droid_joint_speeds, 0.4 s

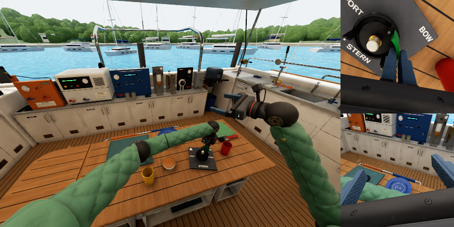R joints 21 43 1 142 -119 61 -4, 630 -240 568, 76 63 -16, 65 -72 25, 110. L joints 60 -4 -77 69 57 -92 -80, 760 -293 105, 0 0 -100, 51 -86 0, 5. Torso joints 790. Camera 153 -7 811, 84 0 -54, 0 -100 0

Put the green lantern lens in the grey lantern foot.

[0.00, 0.00, 0.00, 0.00, 0.00, 0.00, 0.00, 0.00, -0.03, 0.01, -0.02, 0.00, -0.02, 0.03, -0.01, 1.00, 0.000]
